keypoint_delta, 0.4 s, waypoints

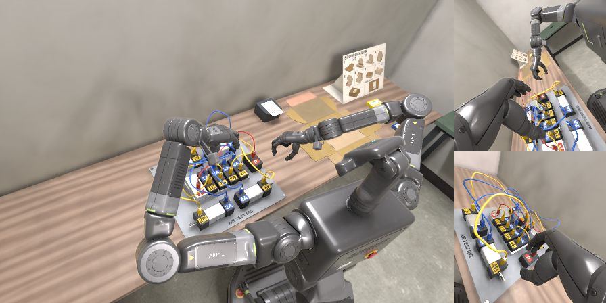R 307 839 710, -19 98 -12, -89 -12 44, 40, tips 15 19 124, 24 74 125, 6 74 125, -10 41 65, -22 40 58. L 54 661 551, 15 98 13, -76 20 -62, 90, tips 15 6 124, 21 -99 126, 4 -99 125, -13 -100 121, -28 -98 105. Base. Camera 1863, 7 76 64, 100 -10 0

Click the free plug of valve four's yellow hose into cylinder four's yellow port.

R597475540491496481501501499t500501500i500500500m500500500r500499501l500499501 L464482479502499501496502496t500500500i500500500m500500500r500500500l500499499 B500500500
